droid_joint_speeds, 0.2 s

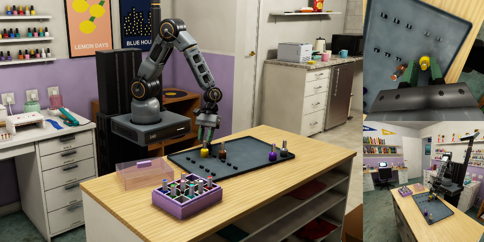R joints -20 23 127 -44 38 -55, 425 50 91, 16 -39 -91, -92 -39 0, 29. Torso joints 577. Base. Camera 1461 -971 622, -72 62 -30, 65 76 0

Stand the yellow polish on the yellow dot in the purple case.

[0.00, 0.12, -0.01, -0.11, -0.08, 0.13, 0.69, 0.000, 0.000, 0.000, 0.00]
